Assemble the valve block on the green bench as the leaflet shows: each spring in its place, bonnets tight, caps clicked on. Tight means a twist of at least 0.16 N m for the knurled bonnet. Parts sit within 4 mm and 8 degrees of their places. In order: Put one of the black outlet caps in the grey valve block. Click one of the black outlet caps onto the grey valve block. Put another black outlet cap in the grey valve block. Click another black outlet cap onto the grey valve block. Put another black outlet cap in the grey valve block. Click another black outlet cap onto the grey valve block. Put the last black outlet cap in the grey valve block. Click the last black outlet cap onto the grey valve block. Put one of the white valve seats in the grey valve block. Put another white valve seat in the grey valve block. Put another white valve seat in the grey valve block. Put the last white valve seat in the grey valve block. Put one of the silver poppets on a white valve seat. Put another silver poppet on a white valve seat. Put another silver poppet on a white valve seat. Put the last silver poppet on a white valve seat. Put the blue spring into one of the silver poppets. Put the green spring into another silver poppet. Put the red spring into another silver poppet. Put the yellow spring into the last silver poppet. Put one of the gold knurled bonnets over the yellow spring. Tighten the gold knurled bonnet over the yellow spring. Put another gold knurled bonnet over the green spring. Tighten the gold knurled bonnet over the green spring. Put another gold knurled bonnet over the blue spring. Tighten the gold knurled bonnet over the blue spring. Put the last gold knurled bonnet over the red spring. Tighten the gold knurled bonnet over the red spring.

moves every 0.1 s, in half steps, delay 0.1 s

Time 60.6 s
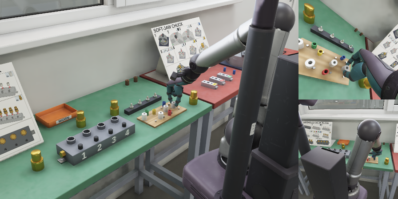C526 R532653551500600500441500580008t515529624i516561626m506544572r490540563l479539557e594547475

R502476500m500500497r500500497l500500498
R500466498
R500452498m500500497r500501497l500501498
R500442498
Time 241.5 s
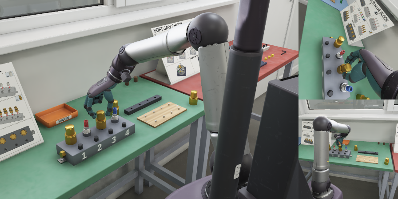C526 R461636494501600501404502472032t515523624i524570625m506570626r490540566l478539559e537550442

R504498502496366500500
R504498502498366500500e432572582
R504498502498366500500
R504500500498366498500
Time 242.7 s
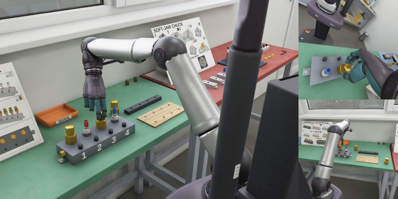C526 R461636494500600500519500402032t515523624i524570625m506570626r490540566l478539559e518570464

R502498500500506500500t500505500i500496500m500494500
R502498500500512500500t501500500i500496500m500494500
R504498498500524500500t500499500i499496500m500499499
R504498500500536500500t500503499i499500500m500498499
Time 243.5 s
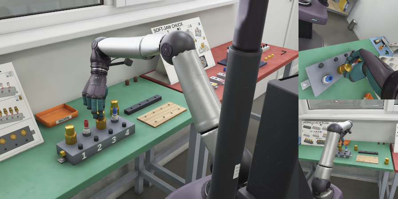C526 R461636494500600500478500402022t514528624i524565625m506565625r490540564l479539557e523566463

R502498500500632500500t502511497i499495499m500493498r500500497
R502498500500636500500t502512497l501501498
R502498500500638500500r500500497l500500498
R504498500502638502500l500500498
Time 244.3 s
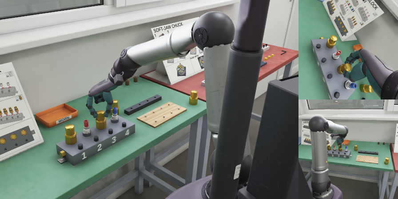C526 R461636494501600499402501519022t515528624i524565625m507565626r490541558l479540552e541547434

R502498498502586500500
R502498498502580500500
R502498498502578500500r499501499l500501499e474500448
R502498498502578500500
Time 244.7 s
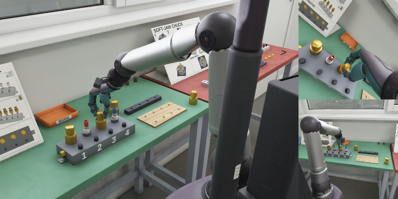C526 R461636494500600499424501565021t515528624i524565625m507565626r490542557l478541551e541545425

R502498500500578500500
R502498500500590500500
R502498500502604500500
R502498500502620498500t502510498i499496499m499494498r500501499
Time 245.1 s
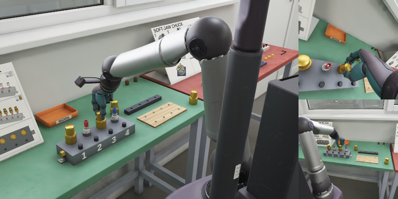C526 R461637494500600499464501593022t515528624i524565625m507565626r490542556l478542551e535546416

R502498500502630500500t502511497i499495498m499494497
R502498500502636500500t502512497e364576464
R502498500502638500500
R502498500500638500500m500495498
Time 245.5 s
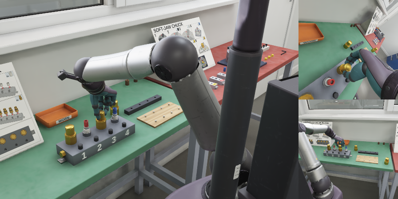C526 R461636494500600500538500593021t515528624i524564625m506564625r490543556l478542551e516555407

R502498500498636500500
R502498500498636500500
R502500500498636500500
R502500500498612500500
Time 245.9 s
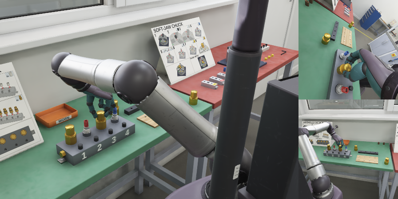C526 R461636494500600501593500536022t515528624i524564625m506564625r490543556l478542551e496570412

R504498500496570500500
R504498500
hold
R504498500498502502500
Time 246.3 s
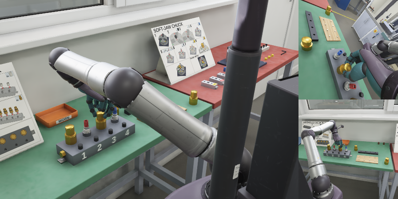C526 R461636494501600501600499497022t515528624i524564625m506564625r490543556l478542551e488579423

hold
R504498500500498502500t501509498i499497500m500496499
R504498500500486502500t500503500i500499500m500499500
R502498500500466502500t500499500i500501500m500501500
R502498500498432500500t500497500i500503500m500503500
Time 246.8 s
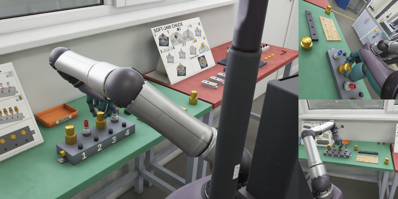C526 R461636494500600501600500498022t515527625i524565625m506564625r490543556l478542551e489578422

R502498500500398500500t500496500i500504500m500504500
R502498500500376500500i500502500
R502498498500366500500i500501500m500503500r500499501l500500501
R502500498500364500500i500501500r500498504l500499504
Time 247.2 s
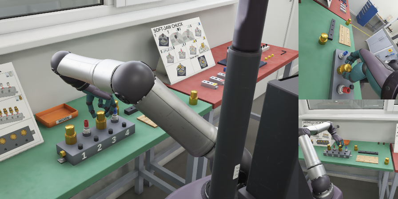C526 R461636494500600500588500547030t515523625i524568625m506568626r490543556l478542551e496570413

R502500498502364500500l501497504
R502500498502364500500t500501500i500501500r500499506l500499504
R500498498502364502500r500499505l500500502
R500498496500372502500r500500504l501500502
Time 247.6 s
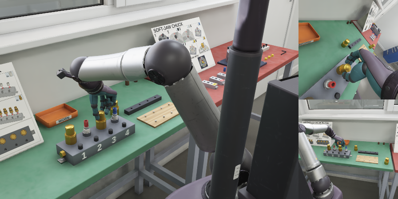C526 R461637494501600499528500596032t515523625i524569625m506570626r490541560l478539555e515555407

R502498498500380502500m501500500r500500502l501500502
R502498498500392502500r500500502
R502496500502406502500l500500502
R502496500502416504500
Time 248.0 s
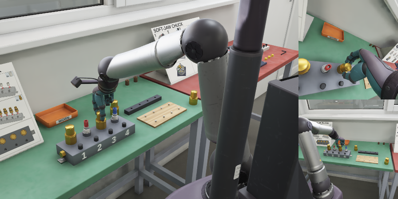C526 R461637493501600499457502590031t515523625i524569625m506570625r490540565l479540557e534547416

R502496500502422504500
R504496502500422502500l500500501
R502496502500422502500
R500494502500420504500
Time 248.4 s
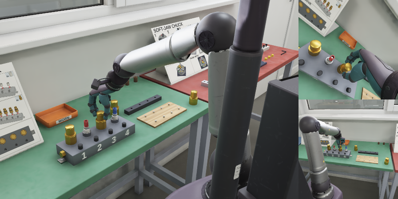C526 R461637493501600500420501560031t515524625i524569625m507570625r490540566l478540559e541545424

R500496500498408504500
R500496500498390502500e478520574
R500496500498374502500
R500496500498366504500
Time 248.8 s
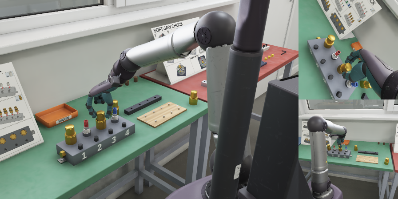C526 R461637494502600500401502512031t515524625i524569625m507570625r490540566l478540559e541547434

R502496500498364504500
R504496502496364502500
R504498500498364500500
R504498502498364500500e432574584
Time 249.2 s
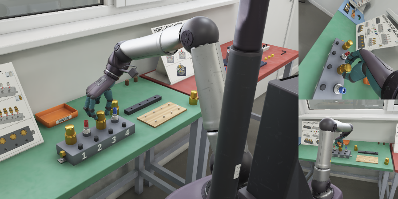C526 R461636493500600501422501437031t515524625i524570625m507570625r490540566l478540559e534554451

R502498500498364500500
R502498500498364500500
R502498500498392498500
R502498500498436498500
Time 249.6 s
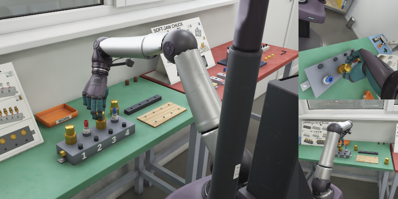C526 R461636494499600501491501400031t515524625i524570625m507570625r490540566l478540559e523566463

hold
hold
hold
Rt500503500m500498500
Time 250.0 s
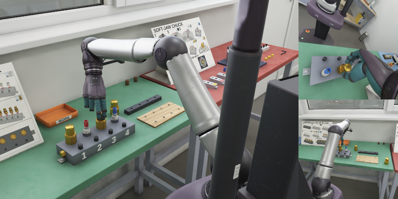C526 R461636494500600500519500402031t515524625i524570625m507570625r490540566l478540559e518570465

Rt500506500i500496501m500494500
R502498500500502500500t500506500
R502498500500506500500t500501500i500494500m500494500
R504498500500512500500i500492499m500499499
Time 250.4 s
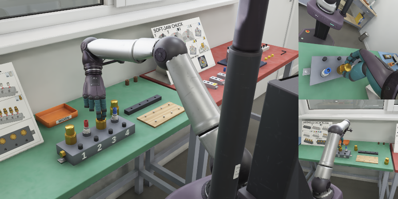C526 R461636494500600500519500402024t515527625i524566626m507566626r490540566l478540559e518570465

R504500500500524500500t500504499i499497499m499498499
R504500500500536500500t500510498i499497499m499496498r500500499l501500499
R502500500500560500500t501514497i499495499m500493498r500500497l501500498
R502498500500582500500t502511497m500494498l501500497e540458474
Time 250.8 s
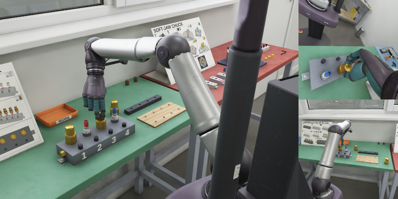C526 R461637494501600500503500400022t514528625i524564626m506565625r490540565l479540559e520569465

R502498498500606502500r500500497
R502498498500622502500t503511497i499495498r500500497l501500498
R502498500500632502500l500500498
R502498500500636500500t503513497i498494498m500494498r500500497l500500498
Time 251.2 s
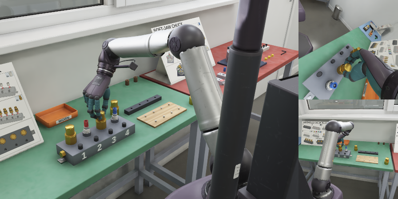C526 R461637494500600500444500417021t514528625i524564626m506565625r490540561l479540556e528560458

R502498500502636500500t503515496l500500498
R504498500502636500500r500501497l500501498
R504498500502630502500l500501498
R504498500502624502500i499493498r500501498l500501498
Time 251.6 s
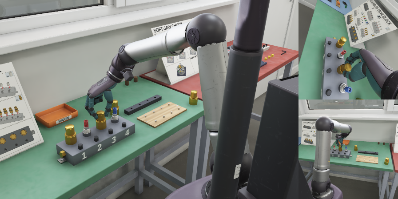C526 R461637494501600499401501483021t515528624i524564626m506565625r490541558l478540553e538550443

R502498500502610500500
R502498500502596500500
R502498498502582500500t502513497m500493498r500501499l500501499
R502498498502578500500t502511497i498493498m500494498
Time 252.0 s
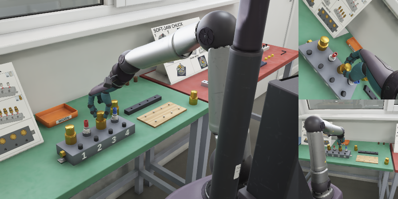C526 R461637494500600499411501546021t515529624i524564626m506565625r490541557l478541551e542546429

R502498498502576500500t501509498i499494498m500495498r499502499e474500448
R502498500500578500500t501510498
R502498500500578500500t501511497i499493498m499494498
R502498500500588500500t502513497m499493498
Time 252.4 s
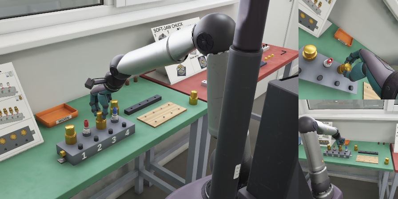C526 R461637494500600499440501580021t515528625i525564625m507565625r490543556l478542551e539545421

R502498500502604500500i498493498
R502498500502618498500t502510497i498494498m500495498
R502498500502630498500t502511497i498493498m500494498
R502498500502634500500t502513497
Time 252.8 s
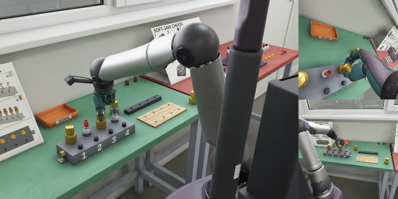C526 R461637494500600499496501600021t515528625i524564625m506564625r489543556l478542551e527549412

R502498500502636500500t502512497m500495498
R502498500500636500500t502514496m500495498
R502498500500638500500
R502498500498638500500
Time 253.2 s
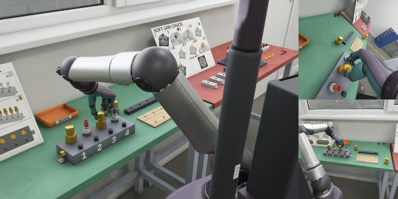C526 R461637494500600501570500572021t515528625i524564625m506564625r489543556l478542551e506561408

R502498500498638500500
R502498500498616500500m500494498
R504498500498574500500
R504498500
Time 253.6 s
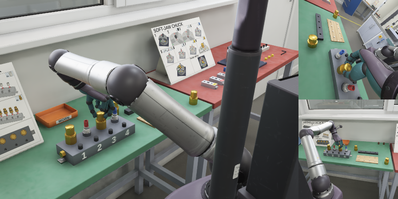C526 R461637494501600501600499504021t515528624i524564625m506564625r489543556l478542551e490576420

Rt502512497m500495498
Rt502513497m500495498
Rt502514497m500494498
R502498500498498502500t501511497i499494498m500495498
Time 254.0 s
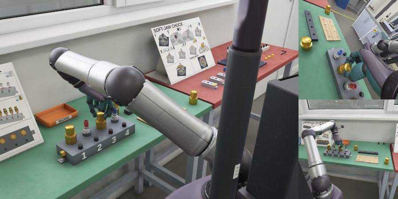C526 R461637494501600500600499496021t515528625i524564625m506564625r489543556l478542551e489578424

R502498500498486502500t500504499i500498499m500498499
R502498500500470500500t500499500i500501500m500501500
R502498500500436500500t500497500i500503500m500503500e520472448
R502498500500402500500t500496500i500505500m500505500
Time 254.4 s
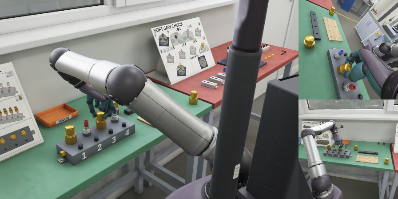C526 R461637494500600500600500507024t515526625i524565625m506565626r489543556l478542551e490577422

R502496498500376500500t500496500i500505500m500505500r500499502l500499501
R504496498502366500500t500498500r500498506l501498505
R502498498502364500500m500501500r500499505l501498504
R502500498502364500500t500501500r500499503l501499506
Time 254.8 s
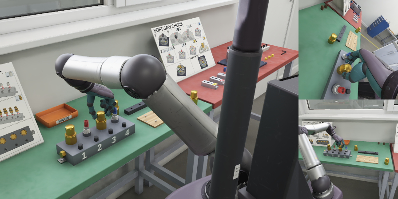C526 R461637494500600499572500570033t515522625i524570625m506571626r490541560l478540554e500566410

R500500498500364500500r501498504
R502498498500364502500l500499504
R502498496500372502500r500500502l500500502
R502498496502382502500r500500502l500500501
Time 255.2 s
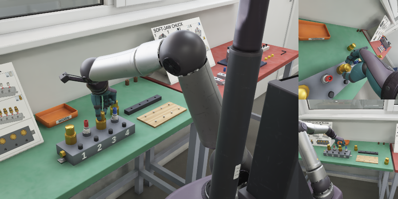C526 R461637494501600499500501600032t515523625i524571625m506571626r491539564l478539559e520552409

R502498498502394502500r500501501
R502498500502406502500r500500501
R502496502500416504500
R502494500500422504500
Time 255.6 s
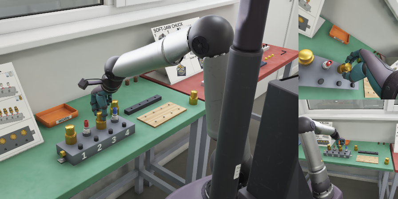C526 R461637494502600500442501581032t515523625i524571625m506571626r490540565l478539560e536546418

R502494502500422502500
R502496500500422502500
R502496500500420502500
R502496500498412504500
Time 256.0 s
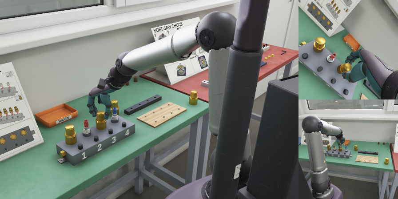C526 R461637494502600500412502547032t515523625i524571625m506571626r490540566l478539560e542545427

R500496500498394504500
R500496502498378504500e470528588
R500496502498368504500
R502498500498364502500
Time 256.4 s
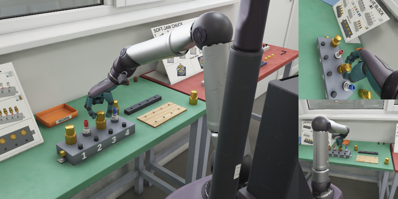C526 R461637494501600501401501486032t515523625i524571625m506571626r490540566l478539560e541548438

R502498500498364502500
R504498500498364500500
R504498500498364500500
R504500500498364498500
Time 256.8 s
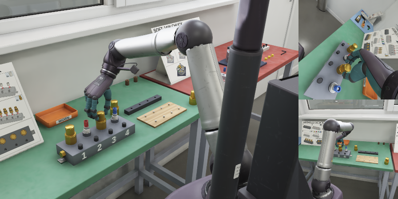C526 R461637494500600501441501419032t515523625i524571625m506571626r490540566l478539560e532556454

R504500500498364498500e422576554
R502500500498386498500
R502498500498428498500
hold
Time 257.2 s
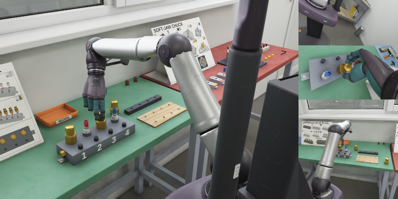C526 R461637494499600500511501401032t515523625i524571625m506571626r490540566l478539560e521568464

hold
hold
hold
hold
Rt500506500i500496500m500495500
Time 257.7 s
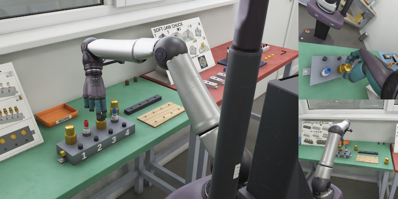C526 R461637494500600500519500402032t515523625i524571625m506571626r490540566l478539560e518570465

R502498498500502500500i500495500m500494500
R502498498500506500500t500506500i500495500m500494500
R502498498500512500500t500500499i500495500
R504498500500522500500i500495500m500500499
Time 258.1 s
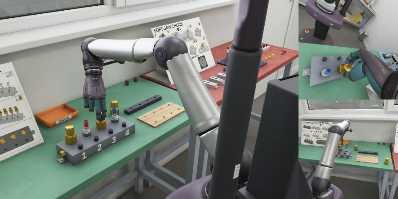C526 R461637494500600500517500401024t515527625i524566625m506566626r490540566l478539560e519570465

R504500500500536500500t500506499i499499500m500497499
R504498500500558500500t500511498i499499499m500495498r500501499l501500499
R502498500500582500500t501514497i499497498m500493498r500500497l501500497
R502498500500606500500t502513497i499495499
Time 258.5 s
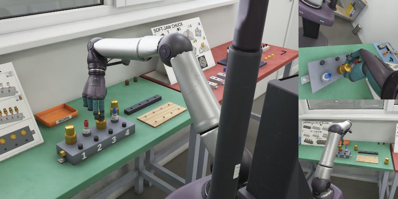C526 R461637494501600500493500400022t514528624i524565625m506565626r490540565l479539559e522568464

R502498498500624502500t503514497i499495499m500493498r500500497l501500497
R502498498500632502500t503513497r500500497e560430420
R504498500500636502500i499495498r500500497l500500498
R502498500500636500500r500500497l500500498
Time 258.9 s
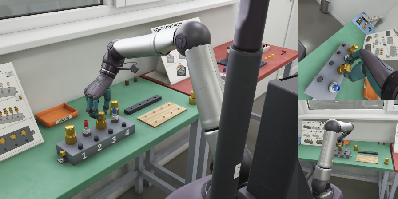C526 R461637494501600500429500430022t514528625i524564625m507565626r491540561l479539555e532558456

R504498500502636500500
R502498498502632500500r500501498l500501498
R504498498502626502500
R504498498502612502500
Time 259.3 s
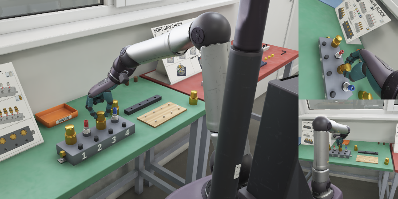C526 R461637494501600499400501502022t514528625i524565625m507565626r491540558l479540553e540548439

R502498498502596500500t503513497m499493497r499501499l500501498
R502498498502582500500
R502498498502576500500
R502498500502574500500i499494499r500501499
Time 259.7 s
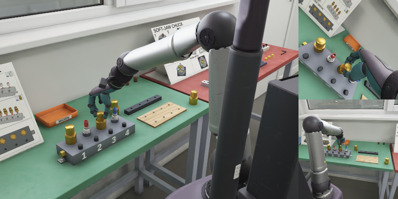C526 R461637494500600499417501556021t515529625i524565625m506565625r490541557l478541551e542545427

R500498500502576500500
R500498500502576500500
R500498500502586500500e440514446
R502498500502600500500
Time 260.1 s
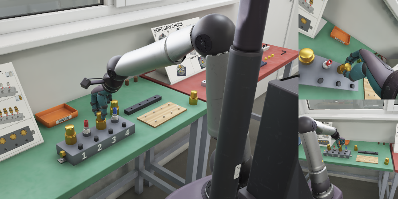C526 R461637494500600499449501586021t515529625i524565625m506564625r490542556l478541551e538546420

R502498500502616498500
R502498500502628498500
R502498502502634498500
R502498500502638498500
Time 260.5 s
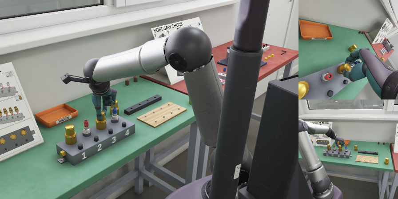C526 R461637494500600500514500599021t515528625i524565625m506564625r490542556l478541551e523551410

R502498500500638500500
R502500500500638500500
R502500500498638500500
R502500500498638500500m500495498r500501499
